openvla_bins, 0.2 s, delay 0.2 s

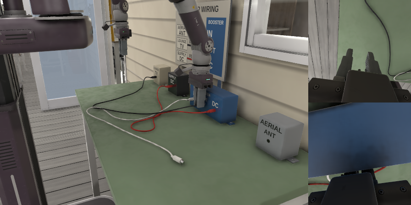R 175 4 945, 1 94 34, 39 31 -87, 12. L -160 -262 1264, 2 93 36, 38 32 -87, 30. Base. Camera 1145, -2 -94 -35

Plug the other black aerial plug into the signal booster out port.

131 128 129 128 128 128 1 128 128 128 128 128 128 81 128 128 128
